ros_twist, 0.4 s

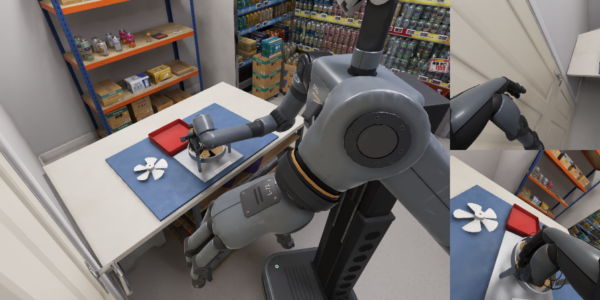R 514 -341 164, 0 1 -100, 31 -95 0, 21, tips 17 26 124, 25 62 125, 6 64 125, -13 40 67. L 429 415 615, 0 0 -100, -100 0 0, 96, tips 17 13 122, 29 -106 123, 6 -107 125, -18 -107 121. Base. Camera 459 601 946, -6 -76 -65, -99 12 -5

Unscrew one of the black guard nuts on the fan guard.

right_twist: {linear: {x: -0.002, y: 0.005, z: -0.002}, angular: {x: 0.00, y: 0.00, z: 1.34}}
right_gripper: {position: 0.001}
right_thumb: {thumb_x: 0.004, thumb_y: 0.050, thumb_z: -0.013}
right_index: {index_x: 0.000, index_y: -0.015, index_z: -0.008}
right_middle: {middle_x: 0.000, middle_y: -0.012, middle_z: -0.009}
right_ring: {ring_x: 0.000, ring_y: 0.000, ring_z: -0.008}
left_twist: {linear: {x: 0.000, y: 0.000, z: 0.000}, angular: {x: 0.00, y: 0.00, z: 0.00}}
left_gripper: {position: 0.096}
left_thumb: {thumb_x: 0.000, thumb_y: 0.000, thumb_z: 0.000}
left_index: {index_x: 0.000, index_y: 0.000, index_z: 0.000}
left_middle: {middle_x: 0.000, middle_y: 0.000, middle_z: 0.000}
left_ring: {ring_x: 0.000, ring_y: 0.000, ring_z: 0.000}
cmd_vel: {linear: {x: 0.000, y: 0.000}, angular: {z: 0.000}}
